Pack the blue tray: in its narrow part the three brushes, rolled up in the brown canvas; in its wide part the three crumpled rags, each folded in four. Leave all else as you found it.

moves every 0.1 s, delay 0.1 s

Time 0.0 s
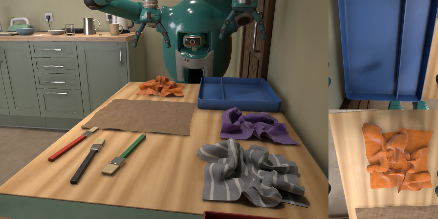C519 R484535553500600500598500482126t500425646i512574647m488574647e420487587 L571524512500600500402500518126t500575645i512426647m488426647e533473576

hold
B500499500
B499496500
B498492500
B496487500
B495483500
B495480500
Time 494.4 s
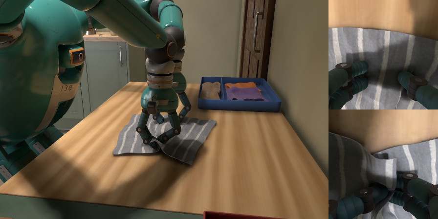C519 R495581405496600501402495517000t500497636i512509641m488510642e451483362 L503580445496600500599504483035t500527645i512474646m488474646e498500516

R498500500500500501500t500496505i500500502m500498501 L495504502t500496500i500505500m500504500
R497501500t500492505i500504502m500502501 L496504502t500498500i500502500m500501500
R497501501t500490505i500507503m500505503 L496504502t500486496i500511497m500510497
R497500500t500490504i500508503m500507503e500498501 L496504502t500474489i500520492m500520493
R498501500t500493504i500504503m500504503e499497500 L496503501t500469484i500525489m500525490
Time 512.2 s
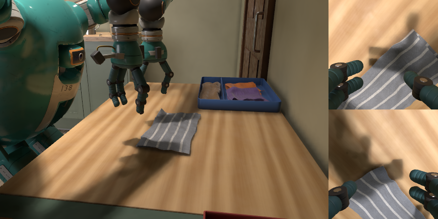C519 R478554405500600500436500577066t500458646i512541647m488541647e430472353 L491559450500600500587500550050t500534646i512468647m488467647e497483523

R503489491500515500500t500496500i500504500m500504500 L504493491499486500500
R503490491500515501500t500496500i500504500m500504500 L504494491500486500500
R503490492500515500500t500496500i500504500m500504500 L504495491500486500500
R503490492500515500500t500497500i500504500m500504500 L504495491500486500500
R504490492500515500500t500496500i500504500m500504500 L504495491500486500500
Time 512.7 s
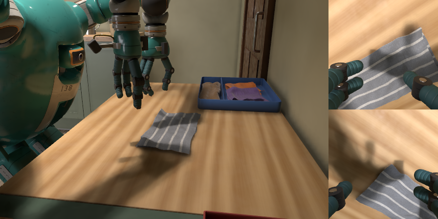C519 R479548400500600500460500592077t500452646i512546647m488546647e426472352 L493556446500600500570500571049t500533646i512468647m488467647e495480519

R504490492500515500500i500504500m500504500 L504495490500486500500
R504490492500514500500t500497500 L504496490500486499500
R505491492500514500500t500496500i500504500m500504500 L504497490500486499500e495494490
R505492492499515500500 L504497490500486500500
R505492492500515500500t500496500i500504500m500504500 L504497489500486500500
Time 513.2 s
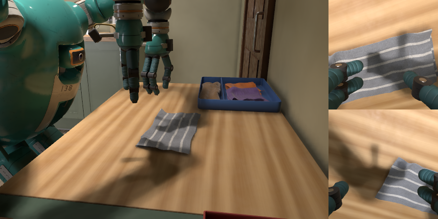C519 R481543396500600501487499599087t500447646i512551647m488552647e423472351 L496553441500600500549500587049t500533646i512468647m488467647e493479514

R505491493500515500500 L504498489500485500500
R505492493500515500500t500496500i500504500m500504500 L504498489500485500500
R505493494500514500500 L504499489500487500500
R503496496500509500500 L503500493499492500500
hold
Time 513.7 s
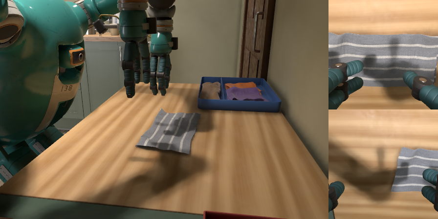C519 R484539392500600500515500599097t500442646i512557647m488557647e423471351 L498552435500600501525499597049t500533646i512468647m488467647e491479508

Ri500501500
hold
R500500500 L500501500
L503509499
L507518499499501500500
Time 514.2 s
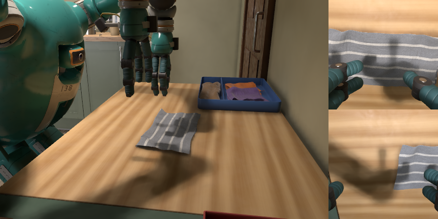C519 R484538392500600500517500598099t500441646i512558647m488557647e423471351 L498552434500600500522500597049t500533646i512468647m488467647e492480508

L508523498
L507522498499501500500e502511497
L507520498499501500500
R500500500 L506519499498501500500
L506519499
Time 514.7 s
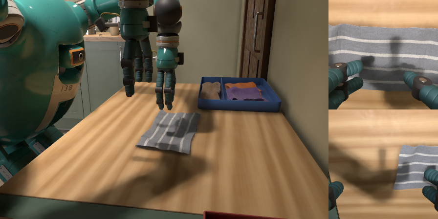C519 R484538392500600500517500598099t500441646i512558647m488557647e423471351 L502563433500600498524502597049t500533646i512468647m488467647e493486506

L506517499
L504516499
L502515500499501500500
L502514500
L502512500
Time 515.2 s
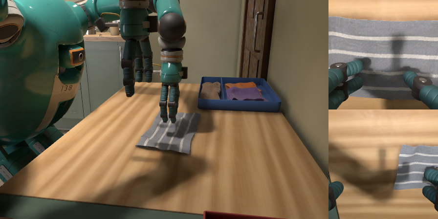C519 R484538392500600500517500598099t500441646i512558647m488557647e423471351 L504572433499600496525504597049t500533646i512468647m488467647e494492506

L501511500
L500510500e500504497
L500509500e500504497
L500508499e499502497
L500507500e500504498
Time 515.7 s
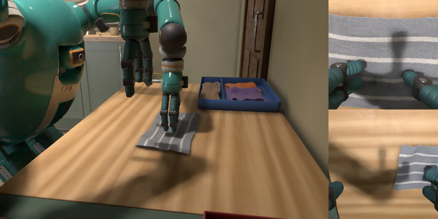C519 R484539392500600500517500598099t500441646i512558647m488557647e423471351 L504578433499600496525504597049t500533646i512468647m488467647e494496505

L500507500t500499500i500501500m500501500e500504499
L499505499t500495499i500505499m500504499
L499503498t500487497i500510498m500510498
L499503497t500476492i500518495m500518495
L499502497t500468487i500525492m500525492
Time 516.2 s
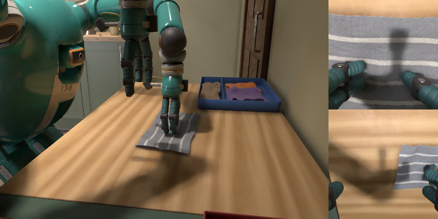C519 R484538392500600500517500598099t500441646i512558647m488557647e423471351 L504580432500600496525504597040t500529645i512472646m488471646e494497504

L499501497t500477491i500521494m500520494
L500499497t500491498i500511498m500510498
L500500497t500500503i500503501m500503501
L499500497t500502503i500501501m500501501
L499501497499500501500t500505504i500498502m500499502
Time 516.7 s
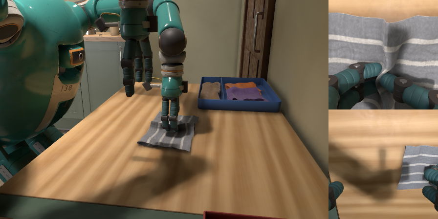C519 R484538392500600500517500598099t500441646i512558647m488557647e423471351 L504580431500600496525504597000t500505638i512491643m488490642e494497503

L499501497t500509505i500495502m500496502
L499501498t500511505i500493503m500494503
L499500498t500508504i500495502
L499501497t500501501i500500501m500500501
Lt500494498i500505498m500505498
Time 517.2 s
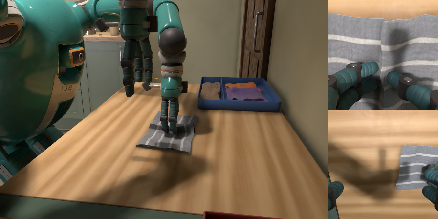C519 R484538392500600500517500598099t500441646i512558647m488557647e423471351 L504580429499600495525505597012t500514644i512485646m488485646e493498502

Lt500489496i500509497m500509497
L500501499t500492497i500507498m500507498
Lt500497499i500503499m500503499
Lt500501501i500500501m500500501
Lt500502502i500498501m500498501
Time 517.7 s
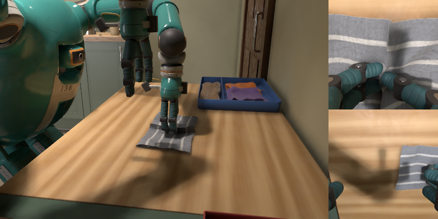C519 R484538392500600500517500598099t500441646i512558647m488557647e423471351 L503581428499600495525505597000t500507641i512492644m488491644e493498501

L500499500501500499500t500504502i500498501m500498501
L500497500504500499500t500506503i500495502m500495502
L500497500505500499500t500509502i500493502m500494502
L500497500504500499500t500507502
L500498501503500499500t500507501i500494501m500494501
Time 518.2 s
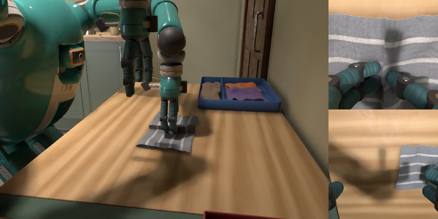C519 R484538392500600500517500598099t500441646i512558647m488557647e423471351 L503580429500600499525501597009t500513645i512487646m488487646e492498499

L501498502t500503500i500497500m500497500
L501498502502500499500t500505500i500495500m500494500
L501498502t500502500i500498500m500498500
L500498501t500505500i500494500m500495500
L501499502t500504500m500496500
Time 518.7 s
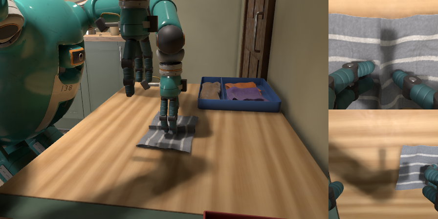C519 R484538392500600500517500598099t500441646i512558647m488557647e423471351 L504579430501600503525496597023t500521645i512481646m488480647e491497498

L501499502
hold
hold
L500502500499500501500t500501500m500499500
L500503501498500501500t500502500i500499500m500498500
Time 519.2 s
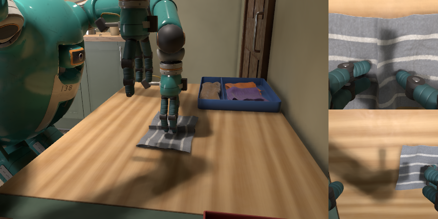C519 R484538392500600500517500598099t500441646i512558647m488557647e423471351 L504578430501600503525496597031t500524645i512476646m488477647e491496498

L500503501497500501500
L500503501496500501500t500502500i500498500m500498500
L500504501496500501500
L500504501496500501500i500498500
L500503501497500501500t500501500m500499500
